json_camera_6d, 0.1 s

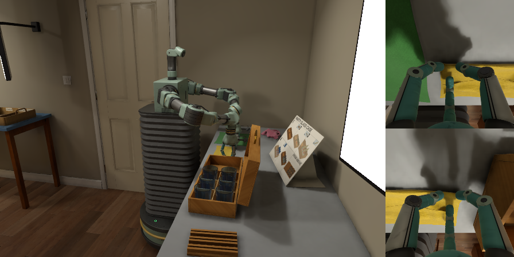R 227 173 1600, 1 96 29, -68 22 -70, 28, tips 0 -22 147, 19 11 146, -19 11 147. L 285 109 1811, 1 96 29, 29 27 -92, 28, tips 0 22 147, 19 -11 146, -19 -11 146. Base. Camera 670, -1 -96 -29
{"right": {"position": [0.227, 0.173, 1.600], "rotation": [0.731, 0.190, -0.655, -0.682, 0.222, -0.697], "gripper": 0.028, "thumb": [0.000, -0.022, 0.147], "index": [0.019, 0.011, 0.146], "middle": [-0.019, 0.011, 0.147]}, "left": {"position": [0.285, 0.109, 1.811], "rotation": [0.956, -0.094, 0.278, 0.293, 0.275, -0.916], "gripper": 0.028, "thumb": [0.000, 0.022, 0.147], "index": [0.019, -0.011, 0.146], "middle": [-0.019, -0.011, 0.146]}, "base": [0.000, 0.000, 0.000]}

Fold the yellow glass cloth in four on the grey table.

{"right": {"position": [0.226, 0.188, 1.605], "rotation": [0.731, 0.189, -0.656, -0.682, 0.223, -0.696], "gripper": 0.028, "thumb": [0.000, -0.022, 0.147], "index": [0.019, 0.011, 0.146], "middle": [-0.019, 0.011, 0.146]}, "left": {"position": [0.285, 0.123, 1.816], "rotation": [0.956, -0.095, 0.278, 0.294, 0.274, -0.916], "gripper": 0.028, "thumb": [0.000, 0.021, 0.147], "index": [0.019, -0.011, 0.146], "middle": [-0.019, -0.011, 0.146]}, "base": [0.000, 0.000, 0.000]}
